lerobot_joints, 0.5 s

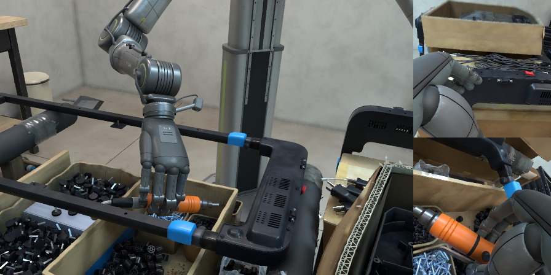R joints 0 42 96 28 -58 3, 540 -588 148, -2 -23 -97, 100 0 -2, 38, tips 17 28 148, 25 83 150, 5 83 149, -14 83 145, -33 80 130. L joints 34 20 74 70 -79 -10, 709 167 308, -26 -60 -76, -86 50 -10, 114, tips 18 13 147, 25 -124 148, 5 -124 149, -15 -125 145, -33 -123 122. Torso joints 830. Camera 1112 -763 596, -81 38 -46, 41 91 4
{"right_j1.pos": -0.5, "right_j2.pos": 42.2, "right_j3.pos": 95.5, "right_j4.pos": 27.6, "right_j5.pos": -58.3, "right_j6.pos": 2.6, "right_grip.pos": 33, "right_thumb_x.pos": 16.9, "right_thumb_y.pos": 27.8, "right_thumb_z.pos": 148.2, "right_index_x.pos": 24.6, "right_index_y.pos": 83.4, "right_index_z.pos": 149.7, "right_middle_x.pos": 5.0, "right_middle_y.pos": 83.1, "right_middle_z.pos": 149.3, "right_ring_x.pos": -14.3, "right_ring_y.pos": 82.6, "right_ring_z.pos": 145.2, "right_little_x.pos": -33.3, "right_little_y.pos": 79.7, "right_little_z.pos": 130.3, "left_j1.pos": 34.5, "left_j2.pos": 19.9, "left_j3.pos": 74.0, "left_j4.pos": 70.4, "left_j5.pos": -78.7, "left_j6.pos": -10.0, "left_grip.pos": 100, "left_thumb_x.pos": 17.9, "left_thumb_y.pos": 12.6, "left_thumb_z.pos": 147.0, "left_index_x.pos": 25.1, "left_index_y.pos": -124.1, "left_index_z.pos": 148.4, "left_middle_x.pos": 4.8, "left_middle_y.pos": -124.5, "left_middle_z.pos": 149.1, "left_ring_x.pos": -14.9, "left_ring_y.pos": -125.3, "left_ring_z.pos": 144.6, "left_little_x.pos": -33.4, "left_little_y.pos": -123.0, "left_little_z.pos": 122.4, "t1.pos": 830.2}

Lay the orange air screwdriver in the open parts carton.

{"right_j1.pos": -0.4, "right_j2.pos": 37.7, "right_j3.pos": 91.2, "right_j4.pos": 22.3, "right_j5.pos": -54.6, "right_j6.pos": 0.0, "right_grip.pos": 19, "right_thumb_x.pos": 16.6, "right_thumb_y.pos": 52.8, "right_thumb_z.pos": 141.2, "right_index_x.pos": 24.6, "right_index_y.pos": 68.9, "right_index_z.pos": 146.0, "right_middle_x.pos": 5.6, "right_middle_y.pos": 74.6, "right_middle_z.pos": 146.5, "right_ring_x.pos": -14.3, "right_ring_y.pos": 79.8, "right_ring_z.pos": 144.2, "right_little_x.pos": -33.2, "right_little_y.pos": 79.6, "right_little_z.pos": 130.3, "left_j1.pos": 34.5, "left_j2.pos": 19.8, "left_j3.pos": 74.0, "left_j4.pos": 70.4, "left_j5.pos": -78.7, "left_j6.pos": -10.0, "left_grip.pos": 100, "left_thumb_x.pos": 17.9, "left_thumb_y.pos": 12.6, "left_thumb_z.pos": 147.0, "left_index_x.pos": 25.1, "left_index_y.pos": -124.1, "left_index_z.pos": 148.4, "left_middle_x.pos": 4.8, "left_middle_y.pos": -124.5, "left_middle_z.pos": 149.1, "left_ring_x.pos": -14.9, "left_ring_y.pos": -125.3, "left_ring_z.pos": 144.6, "left_little_x.pos": -33.4, "left_little_y.pos": -122.9, "left_little_z.pos": 122.4, "t1.pos": 830.3}
